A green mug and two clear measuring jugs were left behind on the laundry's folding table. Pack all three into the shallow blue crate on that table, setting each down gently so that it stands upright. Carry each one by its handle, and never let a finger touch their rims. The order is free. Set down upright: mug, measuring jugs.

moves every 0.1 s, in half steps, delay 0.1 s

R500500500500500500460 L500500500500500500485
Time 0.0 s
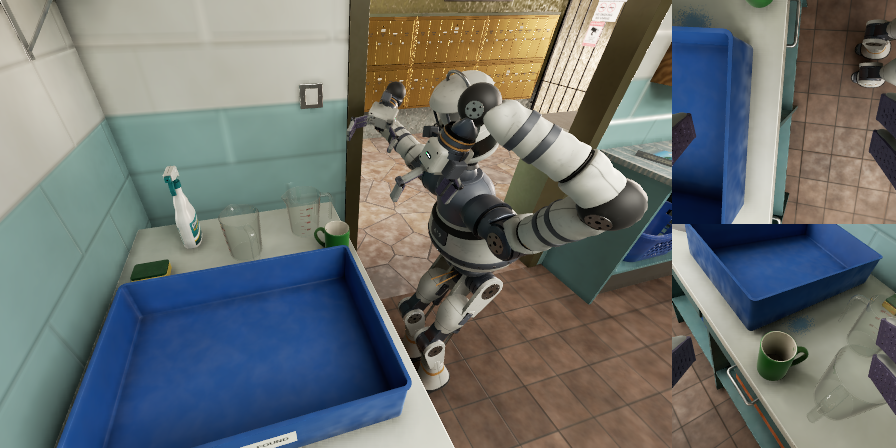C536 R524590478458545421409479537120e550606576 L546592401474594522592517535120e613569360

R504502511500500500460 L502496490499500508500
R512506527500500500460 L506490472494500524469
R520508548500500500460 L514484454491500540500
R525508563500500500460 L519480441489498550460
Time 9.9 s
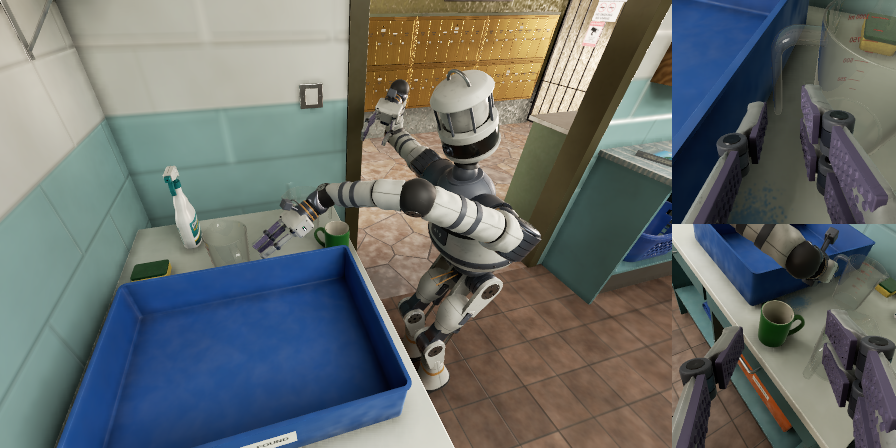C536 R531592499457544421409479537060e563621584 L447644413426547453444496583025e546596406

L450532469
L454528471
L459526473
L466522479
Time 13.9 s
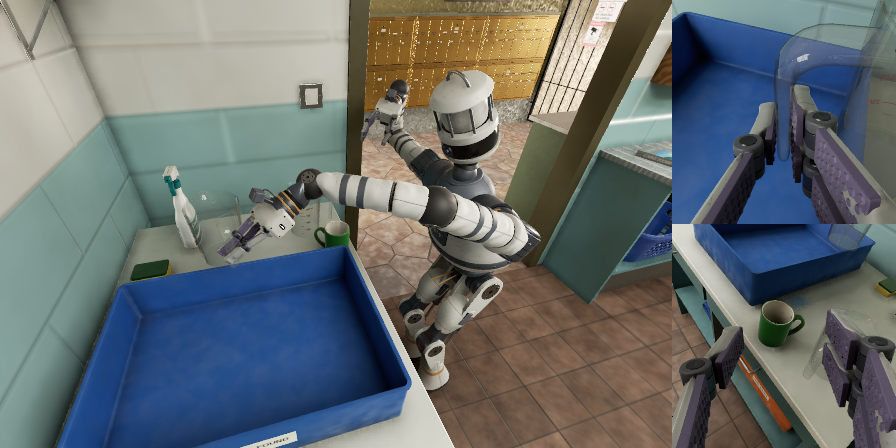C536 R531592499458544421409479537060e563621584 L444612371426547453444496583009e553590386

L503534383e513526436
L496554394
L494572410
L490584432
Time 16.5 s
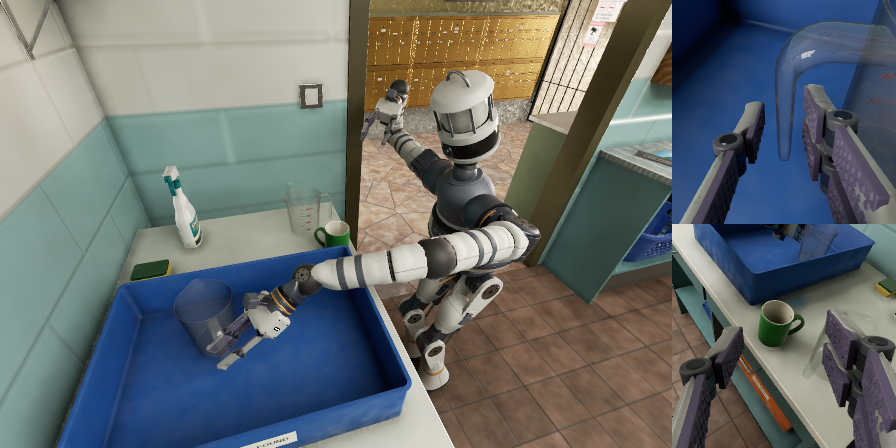C536 R531592499458544421409479537060e563621584 L442650343425547453445495583029e551610372

L531480520
L544472528e535452470
L551458533
L551442533
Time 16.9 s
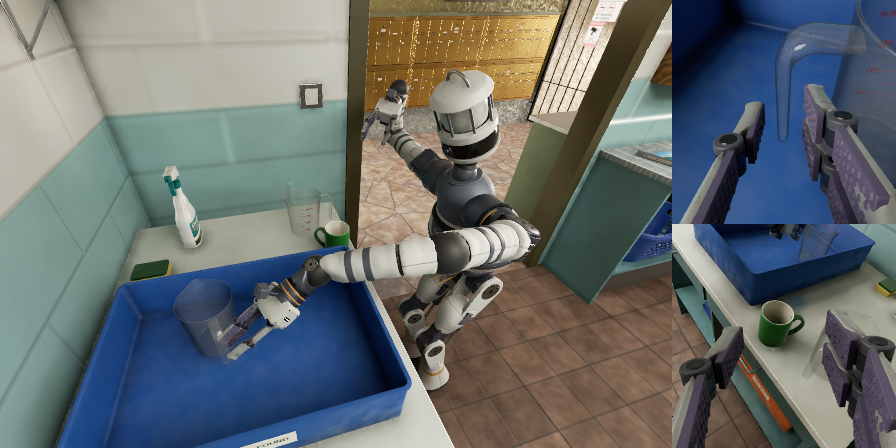C536 R531592499458544421409479537060e563621584 L449646347425546453445495583029e557601367

L544424528
L532414521
L524412515e529458498
L517420512
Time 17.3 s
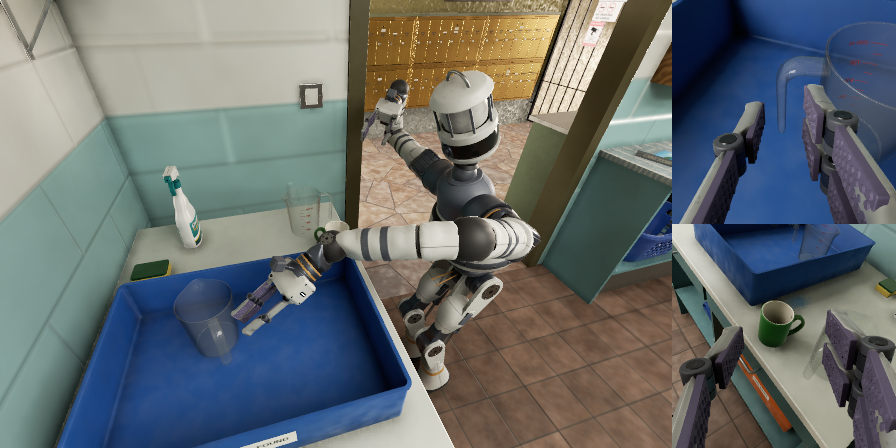C536 R531592499458544421409479537060e563621584 L456630352425546453445495583029e564591365

L516432509
L512446507
L508462506
L503480503
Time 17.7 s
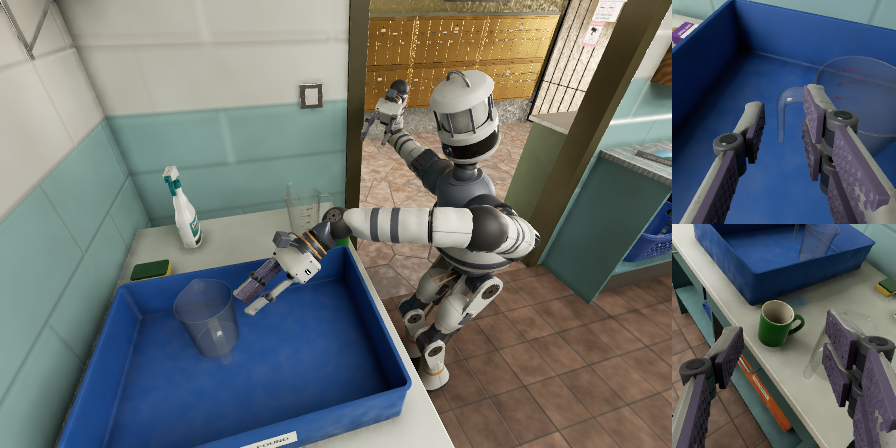C536 R531592499458544421409479537060e563621584 L458619354425547453445495583029e567586366

hold
hold
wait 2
L500504504504500500500
L498510514513502501500
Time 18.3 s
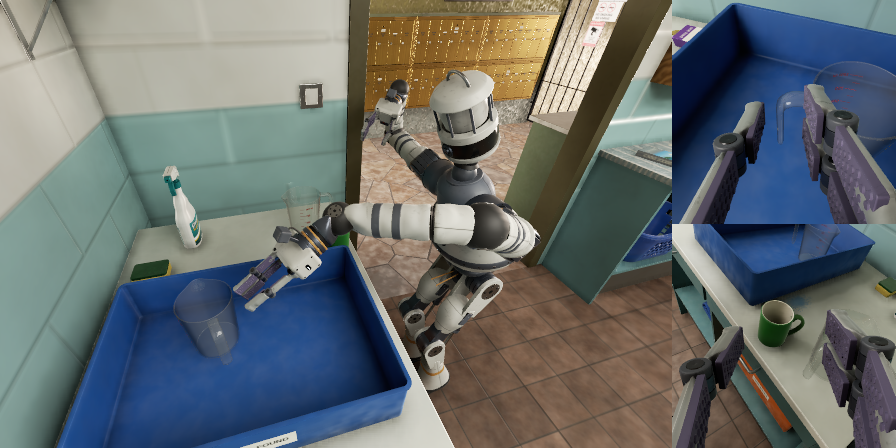C536 R531592499458544421409479537060e563621584 L458619354425547453445495583029e567586366

L496522529527502503500
L495532546543502506500
L495538567560502507500e501508492
L495538587577502508500e504506491
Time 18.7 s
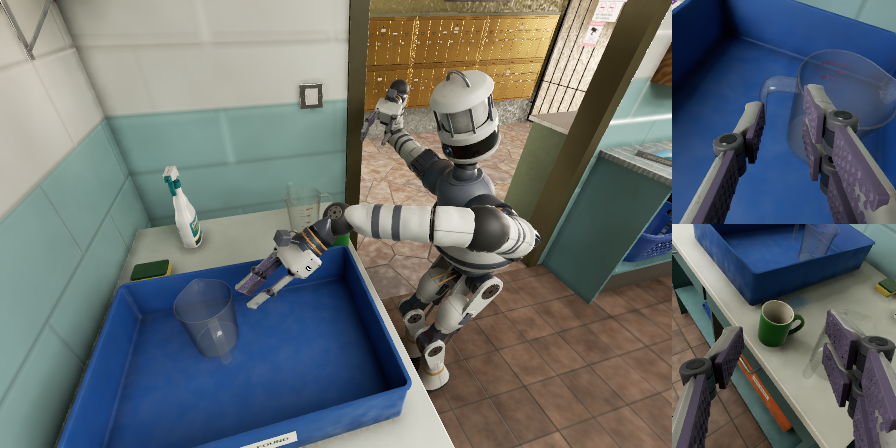C536 R531592499458544421409479537060e563621584 L458623360424554464446477581029e567587365

L494530604592500510500e505508489
L496516618609496510500e505514483
L498500626623492508500e504518480
L499472626635488506500e508520477
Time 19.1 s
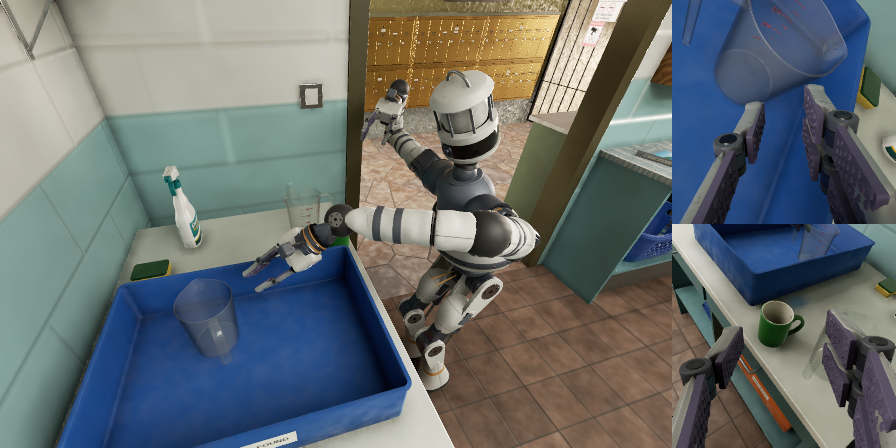C536 R531592499458545421409479537060e563621584 L457628380420560499448431550029e568589362

L499438617644482506500e510516478
L499422602652478501500e508522477
L494394574658474497500e509526475
L492388538663472492500e509530475
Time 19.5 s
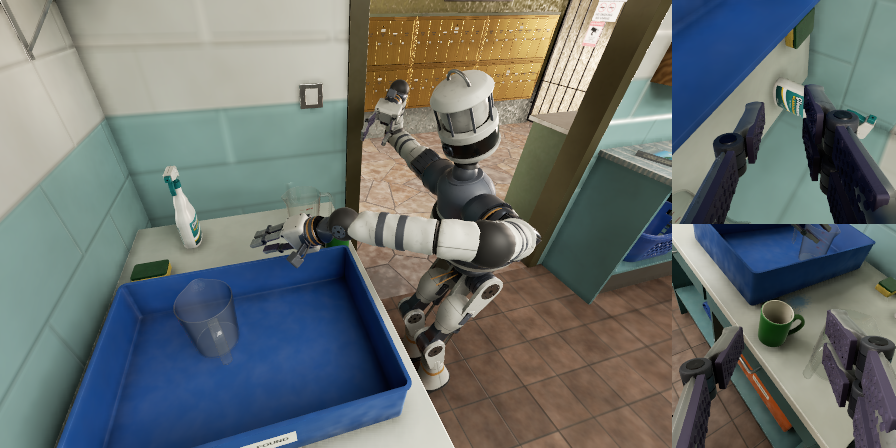C536 R531592499457544421409479537060e564621584 L456616401416539538449421468029e569592359

L491386500665468487500
L489388465664466484500
L488418433657466479500
L488442412655464476500e509530475
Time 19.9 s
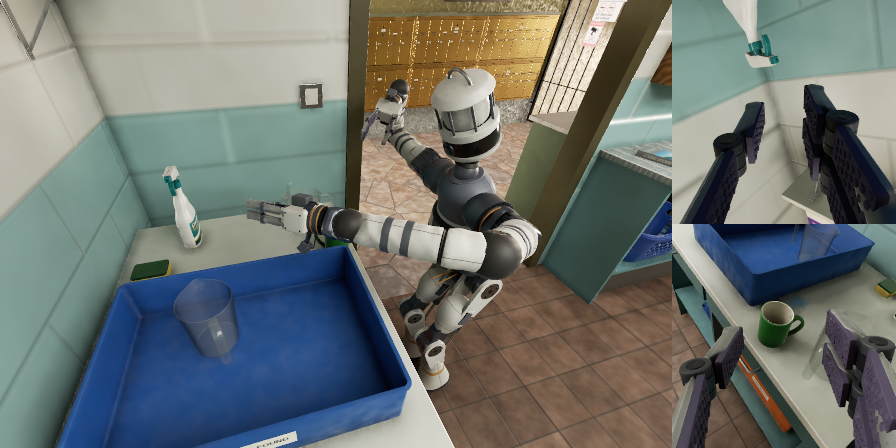C536 R531592499458544421409479537060e564621584 L455596401409502540460498409029e571596355

L492470398649462473500e512526477
L497502396639464471500
L502518405626466472500
L505540413617466472500
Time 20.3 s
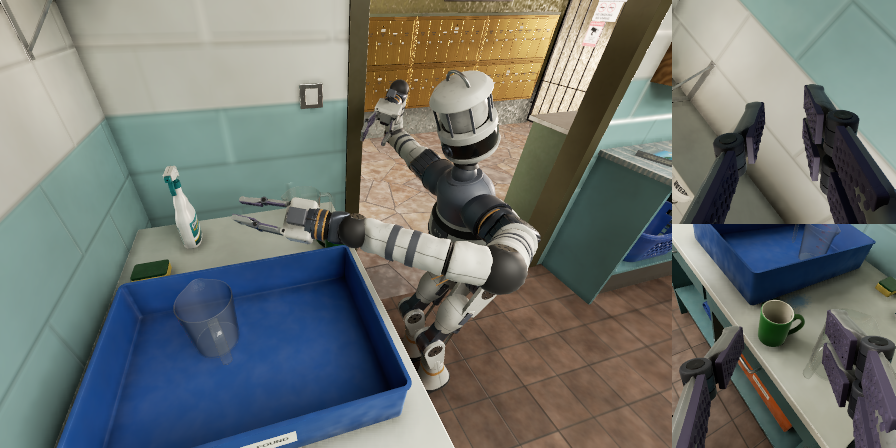C536 R531592499457544421409479537060e563621584 L453592380401494509491587451029e574600351

L511556429604468471500e508520486
L514562443589472471500
L518558460574476476500
L516548472559480480500
